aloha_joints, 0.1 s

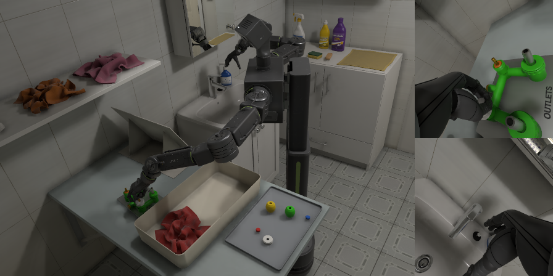R joints 91 131 -81 127 -100 64 -155, 273 -538 205, 0 0 -100, 90 -43 0, 81, tips 13 -10 103, 18 89 104, 3 90 105, -11 90 102, -24 88 86. L joints 95 76 -115 86 67 -39 43, 543 501 63, 0 0 -100, -95 -30 0, 7, tips 20 -42 99, 20 -54 103, 5 -69 104, -9 -34 53, -18 -33 47. Torso joints 740. Base. Camera -37 1464 1038, 22 -80 -55, -98 -18 -11
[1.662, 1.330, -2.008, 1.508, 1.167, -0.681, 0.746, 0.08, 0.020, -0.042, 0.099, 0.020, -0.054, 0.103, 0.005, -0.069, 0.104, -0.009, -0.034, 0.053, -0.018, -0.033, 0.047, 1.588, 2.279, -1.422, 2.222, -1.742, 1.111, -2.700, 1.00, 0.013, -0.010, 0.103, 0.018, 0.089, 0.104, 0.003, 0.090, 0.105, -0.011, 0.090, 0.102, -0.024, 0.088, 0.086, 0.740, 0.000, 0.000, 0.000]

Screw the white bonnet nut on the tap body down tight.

[1.652, 1.315, -2.006, 1.432, 1.268, -0.641, 0.607, 0.00, 0.017, -0.060, 0.088, 0.018, -0.046, 0.101, 0.005, -0.053, 0.100, -0.009, -0.034, 0.051, -0.017, -0.034, 0.045, 1.589, 2.283, -1.419, 2.228, -1.741, 1.113, -2.698, 1.00, 0.013, -0.010, 0.103, 0.018, 0.089, 0.104, 0.003, 0.090, 0.105, -0.011, 0.090, 0.102, -0.024, 0.088, 0.086, 0.740, 0.000, 0.000, 0.000]
